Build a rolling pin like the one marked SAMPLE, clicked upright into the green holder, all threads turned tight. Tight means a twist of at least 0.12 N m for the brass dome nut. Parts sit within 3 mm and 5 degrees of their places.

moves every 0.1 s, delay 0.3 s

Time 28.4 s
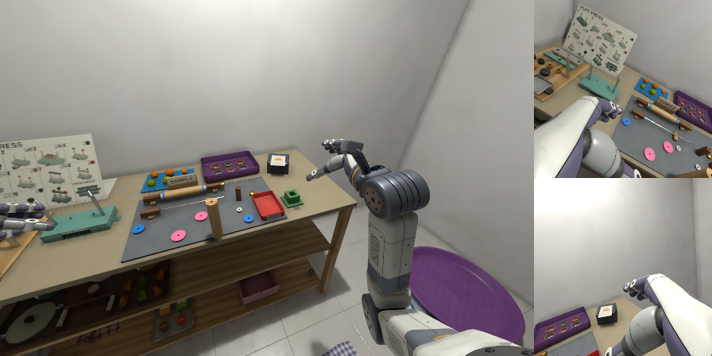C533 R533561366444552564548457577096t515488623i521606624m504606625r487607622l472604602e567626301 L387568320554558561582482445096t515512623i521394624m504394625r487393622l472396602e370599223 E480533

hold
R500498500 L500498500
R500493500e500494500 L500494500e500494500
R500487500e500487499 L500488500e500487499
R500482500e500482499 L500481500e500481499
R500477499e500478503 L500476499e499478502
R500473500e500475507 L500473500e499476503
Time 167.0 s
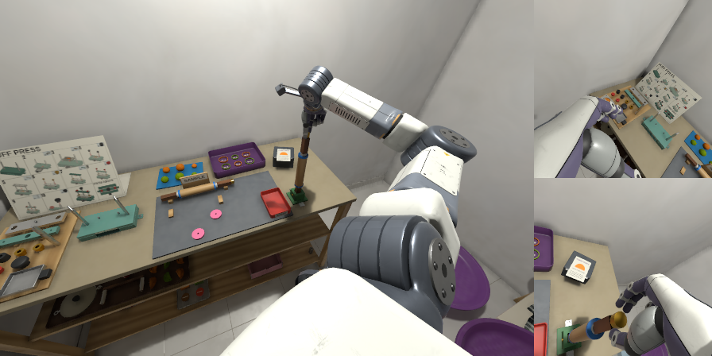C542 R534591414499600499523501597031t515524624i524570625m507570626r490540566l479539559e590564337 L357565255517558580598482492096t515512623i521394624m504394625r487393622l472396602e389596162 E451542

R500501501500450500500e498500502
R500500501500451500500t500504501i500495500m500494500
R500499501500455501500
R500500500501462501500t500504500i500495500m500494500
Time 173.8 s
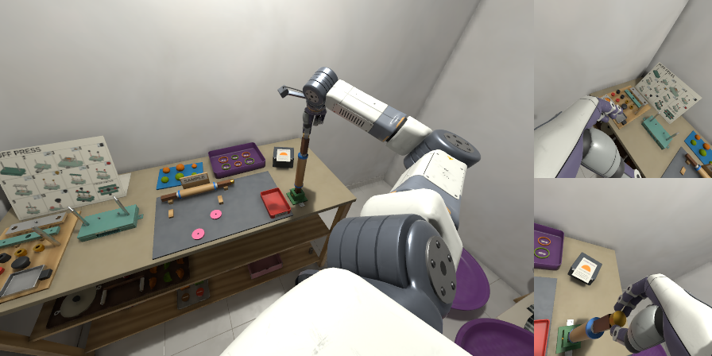C542 R535592414499600499531501595018t515529624i524562625m506562625r490540559l479540553e590562338 L357565255517558580598482492096t515512623i521394624m504394625r487393622l472396602e389596162 E451542

R499499501499549500500r500501499l500501499e461470522
R499499500499550500500
R499500500499549500500e460474516
R499500500499545500500r499501500e462473512
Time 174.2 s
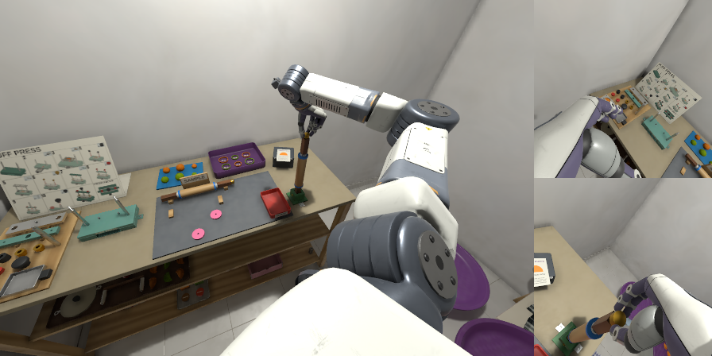C542 R535592414499600500585500552018t515529624i524562625m506562625r490541556l478541552e578549348 L357565255517558580598482492096t515512623i521394624m504394625r487393622l472396602e389596162 E451542

R500499501499538500500e466477508
R499499501499522500500
R499499501500508501500
R500499500500501501500
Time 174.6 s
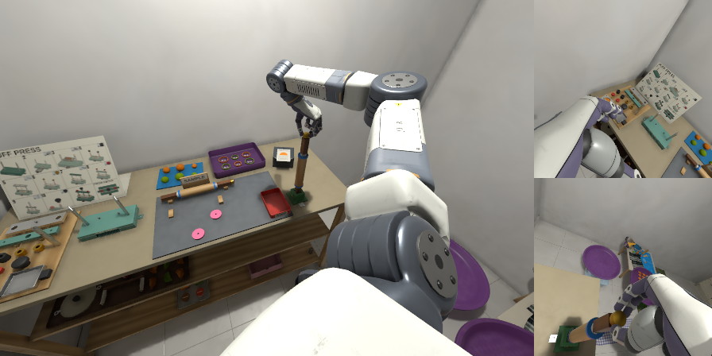C542 R535592414500600500600500492018t515529624i524562625m506562625r490542556l478542551e562538354 L357565255517558580598482492096t515512623i521394624m504394625r487393622l472396602e389596162 E451542

hold
Rt502509498i499495499m500495498
Rt500503499i500498499m500498499
Rt500499500i500501500m500501500
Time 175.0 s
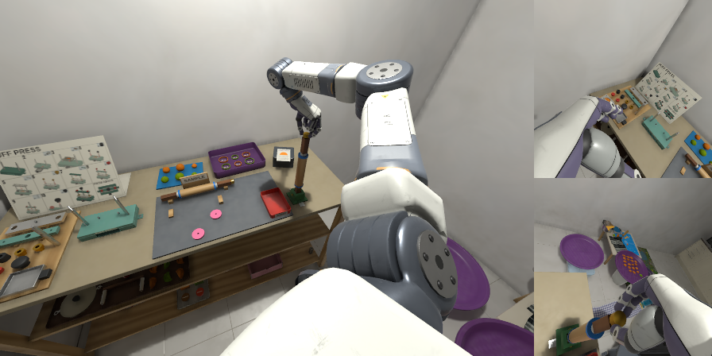C542 R535591414500600500594500465018t515529624i524562625m506562625r490543556l478542551e557535355 L357565255517558580598482492096t515512623i521394624m504394625r487393622l472396602e389596162 E451542

R500500500500497500500t500497500i500503500m500503500
R500500500500492500500t500495500i500505500m500505500
R500500500500481500500t500495500i500506500m500507500r500499502l501499504
R500500500500469500500t500498500i500504500m500505500r500498506l500499503e525514494
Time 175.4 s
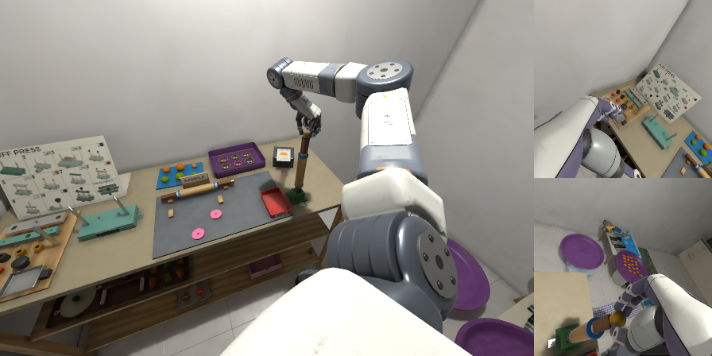C542 R535591414500600500594500466020t515528624i524563625m506563625r490543556l478542551e557535355 L357565255517558580598482492096t515512623i521394624m504394625r487393622l472396602e389596162 E451542

R500501500500459501500m501502500r500500505l501498506
R501500500500454501500r500500503l500499503
R500500500500453500500r500500502l500500503e538530484
R500500500500452500500r500500502l500500502
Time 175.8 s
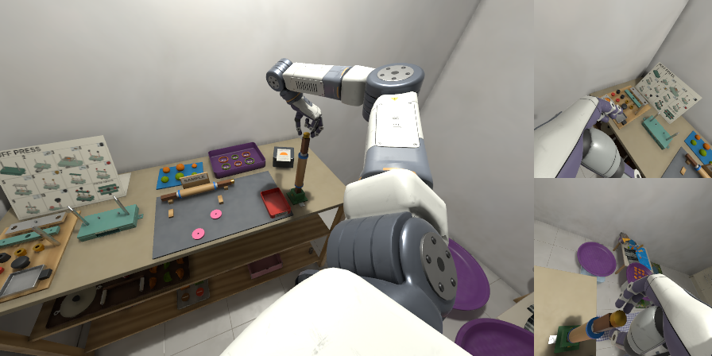C542 R535591414500600500600500492031t515524624i524570625m506570625r490541559l478541554e563538353 L357565255517558580598482492096t515512623i521394624m504394625r487393622l472396602e389596162 E451542

R501500500500451500500r500500502
R500500500501451501500r500500502l501500501
R500500499501452501500l501500501
R501500499500452500500e523532476
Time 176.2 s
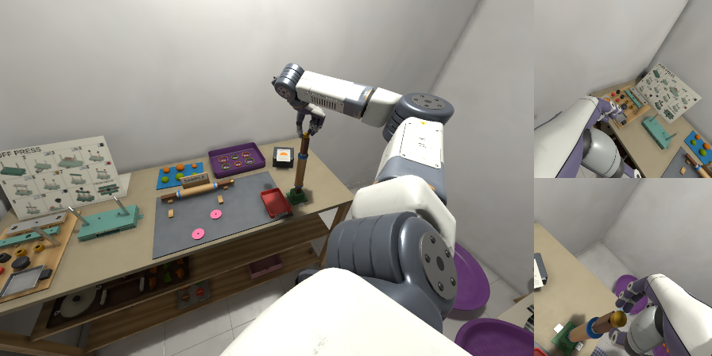C542 R535592414499600499582501558031t515524624i524570625m507570625r490541563l478540558e579550347 L357565255517558580598482492096t515512623i521394624m504394625r487393622l472396602e389596162 E451542

R500501500500451500500r500499501
R499502500500451501500
R500501500500451500500e507515489
R501500500500452500500t500504500i500495500m500495500
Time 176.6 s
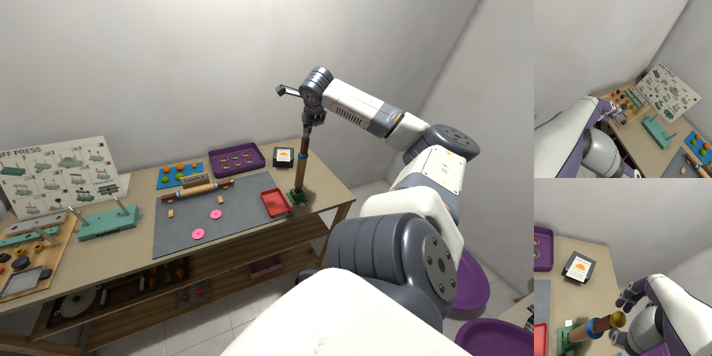C542 R535591414499600499523501597031t515524624i524570625m507570625r490541565l479539559e591563337 L357565255517558580598482492096t515512623i521394624m504394625r487393622l472396602e389596162 E451542

R500500501500457501500
R500500501500463501500t500504500i500495500m500495500e496498505
R500500500500477501500t500503500i500495500m500495500
R500500500500491500500t500499500i500495500m500495500
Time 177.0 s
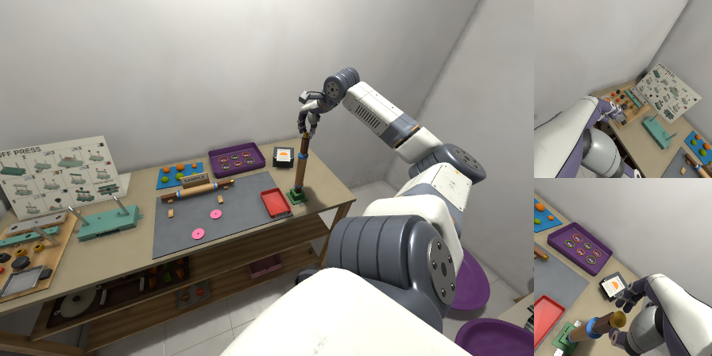C542 R534591414500600499453501588029t515525624i524569625m507569625r490540566l479539559e594569332 L357565255517558580598482492096t515512623i521394624m504394625r487393622l472396602e389596162 E451542

Rt500498500i500495500m500497500
R500500500500501500500t500503499i499499499m500499499
R500500500500503500500t500510498i499498499m500497498r500500499l500500499
R500500500500506500500t501515497i499496499m499495498r500500497l500500497
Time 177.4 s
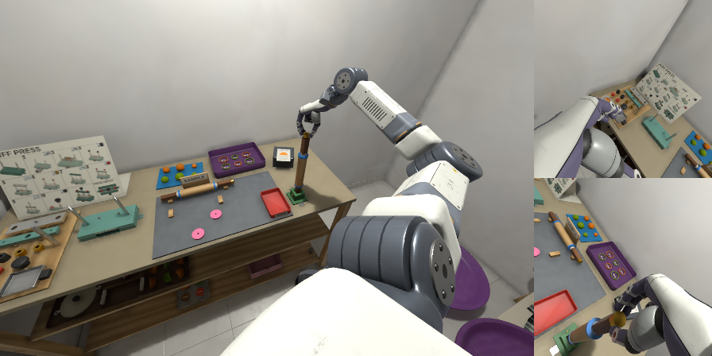C542 R535591414499600499426500567021t515527624i524563626m507563626r490540566l479539559e593569333 L357565255517558580598482492096t515512623i521394624m504394625r487393622l472396602e389596162 E451542

R500500500500518500500t501514497i499495499m499494498l501500497
R500500500500531500500i499494498m500493498r500500497
R500500500500540499500i499493498r500500497l501501498e502502497
R500500500500546499500m500493497l500500498
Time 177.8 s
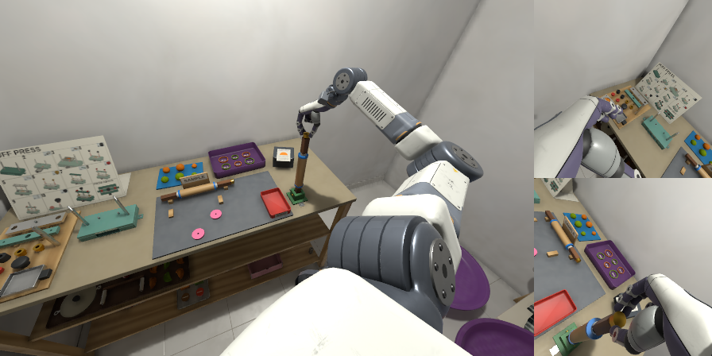C542 R534591414499600499428500570019t515528624i524562625m506562625r490540564l478539558e593569333 L357565255517558580598482492096t515512623i521394624m504394625r487393622l472396602e389596162 E451542

R500500500500548500500i499494498r500500497l500500498
R499500500500549500500l500500498
R499500500500549500500r500501497l500501498
R499500500500549500500
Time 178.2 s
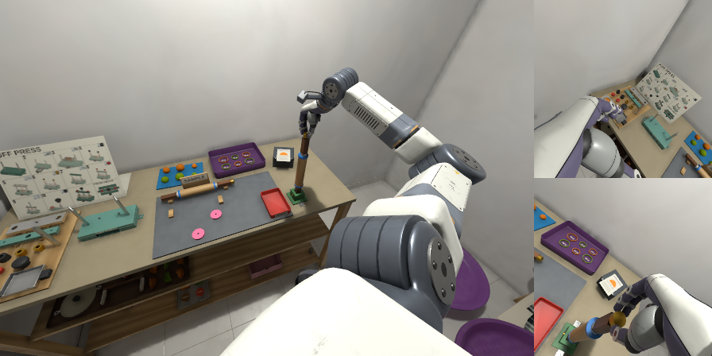C542 R535591414500600499475501597018t515529624i524561626m507562626r490540561l479540555e594569332 L357565255517558580598482492096t515512623i521394624m504394625r487393622l472396602e389596162 E451542

R500500500499550500500
R499500500499550500500r500501499l500501498
R499500500499549499500e464470524
R499500500499549499500
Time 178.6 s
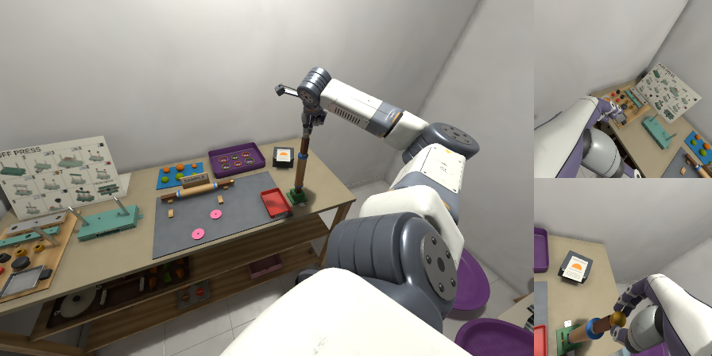C542 R535591414499600500545500589018t514529624i524561625m506562625r490541558l478541552e588559340 L357565255517558580598482492096t515512623i521394624m504394625r487393622l472396602e389596162 E451542

R500500500499549500500t503513496r500501499e462476519
R499501500499548500500e461472515
R499500500499544500500e463472511
R499499501500537500500e468479508
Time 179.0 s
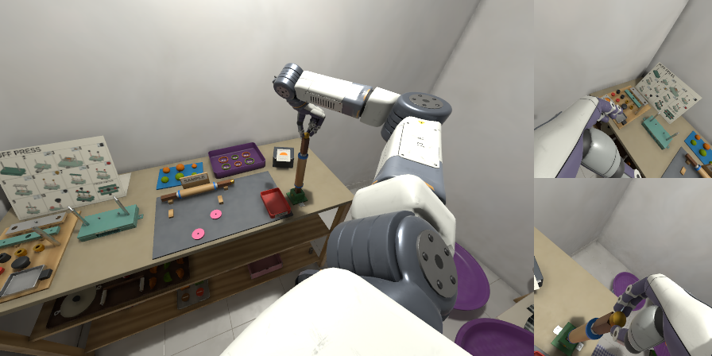C542 R535591414500600500593500537018t514529624i524561625m506562625r490542557l478542551e574547350 L357565255517558580598482492096t515512623i521394624m504394625r487393622l472396602e389596162 E451542

R499499501500522500500
R500499500500508500500
R500499500
hold
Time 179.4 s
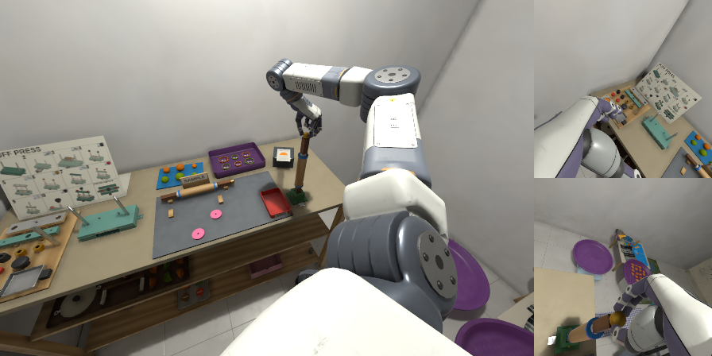C542 R535591414500600500597500474018t515529624i524562625m506562625r490542556l478542551e559537355 L357565255517558580598482492096t515512623i521394624m504394625r487393622l472396602e389596162 E451542

Rt502509498i499495499m500494498
Rt501503499i500498499m500498499
R499500500500499500500t500499500i500501500m500501500
R499500500500496500500t500497500i500503500m500503500
R500501500500492500500t500495500i500505500m500505500
R500501500500481501500t500495500i499507499m500507499r500500503l500499504
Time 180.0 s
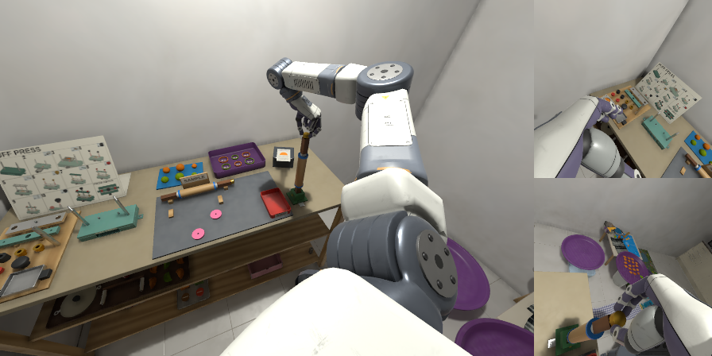C542 R535591414500600500594500467019t515529624i524562626m507563626r490542556l478542551e557536355 L357565255517558580598482492096t515512623i521394624m504394625r487393622l472396602e389596162 E451542

R500501500500469501500t500498501i499505500m500504500r500499504l500499503e526513493
R501500499501460500500r500500505l501498505
R501500500501455500500r500499504l500500503e539526485
R500500500500452500500i500499500r500500504l500500503
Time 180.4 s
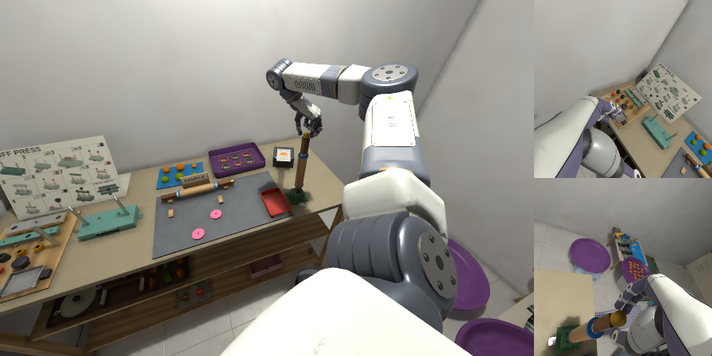C542 R535592414500600500598500482029t515524624i524568625m507568625r490542557l478541551e560537354 L357565255517558580598482492096t515512623i521394624m504394625r487393622l472396602e389596162 E451542

R501500500500451500500r500500502l500500502
R500499500500452500500r500500502
R500500500500452500500l501500501
R500501500500451500500l501500501
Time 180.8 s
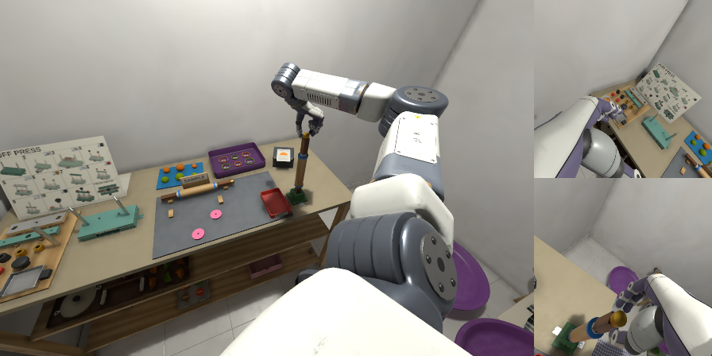C542 R534592414500600500590500545032t515524625i523570626m507570626r490541563l478540556e575547349 L357565255517558580598482492096t515512623i521394624m504394625r487393622l472396602e389596162 E451542

R501501500500451501500r500499501
R500500500500452501500l500499501
R500500500500451500500r500499501e512523483
R500501500500451500500
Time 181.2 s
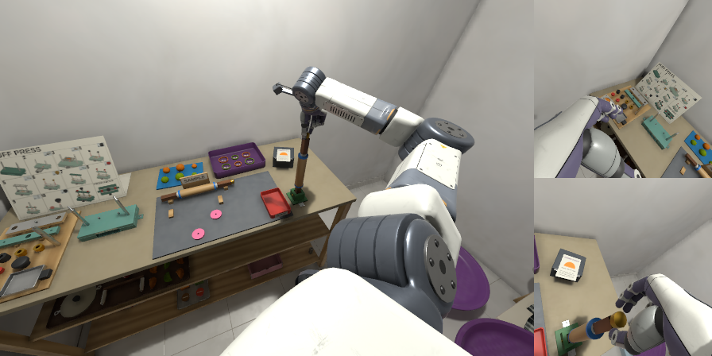C542 R534592414500600500546501589031t515524625i523570625m507570626r490541564l479540558e589560339 L357565255517558580598482492096t515512623i521394624m504394625r487393622l472396602e389596162 E451542

R500501500500452501500t500507500i500495500m500494500
R500500500500456501500
R500500500500463501500t500507500i500495500m500494500
R500500500501478500500t500501499i500495500m500494499e496499505
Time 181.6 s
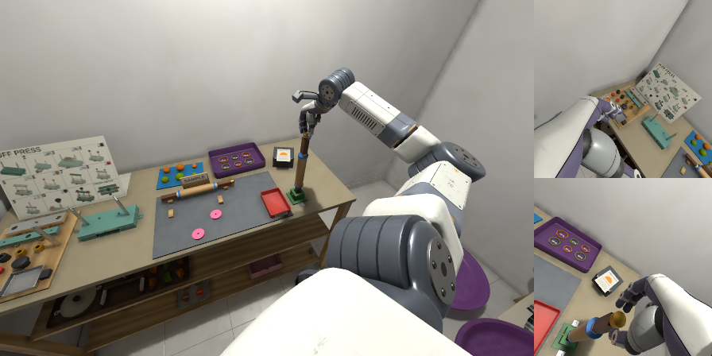C542 R534591414500600499476501597031t515524625i523570625m507570626r490540566l479539559e594569332 L357565255517558580598482492096t515512623i521394624m504394625r487393622l472396602e389596162 E451542

Ri500495500m500499499
R500501501500499500500t500504499i500499500m500499500
Rt500511498i500499499m500497499
R500500500500502500500t501515496i499497498m500495498r500500497l501501498
